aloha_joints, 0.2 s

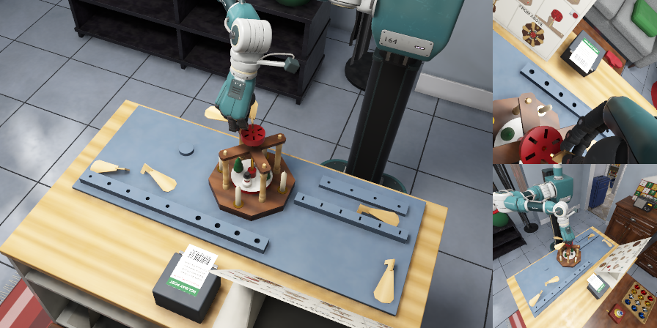R joints 120 65 -113 109 87 -78 42, 499 -275 1061, -30 -5 -95, 95 -2 -30, 0, tips 15 40 125, 24 54 126, 7 55 125, -10 42 56, -22 42 51. Torso joints 702. Base. Camera 1282 65 1948, -58 -25 -78, -40 92 1
[2.093, 1.142, -1.975, 1.897, 1.522, -1.362, 0.737, 0.00, 0.015, 0.040, 0.125, 0.024, 0.054, 0.126, 0.007, 0.055, 0.125, -0.010, 0.042, 0.056, -0.022, 0.042, 0.051, 0.702, 0.000, 0.000, 0.000]

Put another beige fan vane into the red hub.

[2.093, 1.146, -1.975, 1.900, 1.518, -1.360, 0.745, 0.00, 0.017, 0.059, 0.118, 0.022, 0.045, 0.122, 0.006, 0.047, 0.121, -0.010, 0.042, 0.056, -0.022, 0.042, 0.050, 0.702, 0.000, 0.000, 0.000]
